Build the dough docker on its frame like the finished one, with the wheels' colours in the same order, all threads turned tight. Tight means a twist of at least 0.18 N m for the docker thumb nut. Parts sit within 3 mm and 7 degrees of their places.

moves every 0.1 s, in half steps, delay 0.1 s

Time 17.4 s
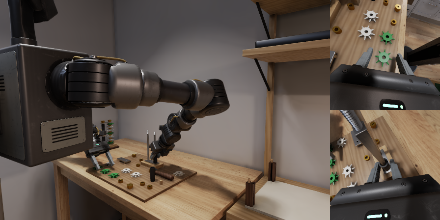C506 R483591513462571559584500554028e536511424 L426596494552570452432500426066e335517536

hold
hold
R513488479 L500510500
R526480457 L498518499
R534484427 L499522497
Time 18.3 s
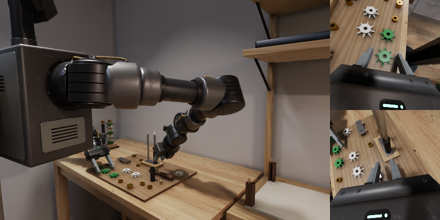C506 R487589496460570559583500556031e544509409 L426600494552570452432500426066e335520536

R397510435498464499500e493502517
R394504436499464502500e488508523
R395502434499464502500e486508529
R402504433499466502500e483512532 L501500498
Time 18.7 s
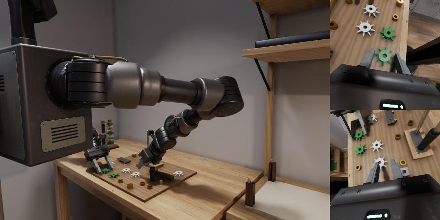C506 R468591483448571547567500574032e543510411 L426601494552571452432500426055e336520536

R410508436500466500500
R430520450500474500500
R454528469500482500500 L502496501
R480522485 L507474503
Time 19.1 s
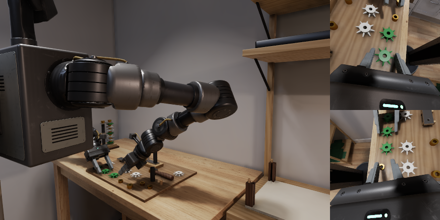C506 R450593471439571535549500587032e539513417 L426601494552571452432500426055e336520536

R496508494 L516448509
R501500498 L531422519
L547408528
L560402533
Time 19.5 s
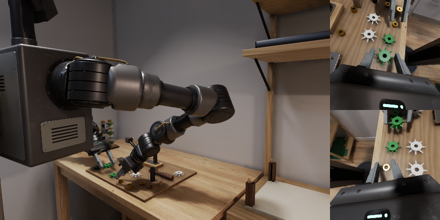C506 R447596469437571533546500589032e538516418 L429592496552571453433500426055e337515537

L565404537
L568410540
L570412541e554442505
L572414540e558442502
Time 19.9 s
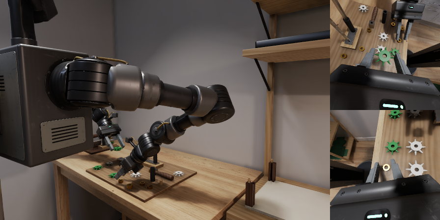C506 R447596469437571533546500589032e538516419 L442573503552571452432500426055e345504538

L575418543e564446496
L578424542e568454493
L583426544e576456488
L588444544500498500500e585464482
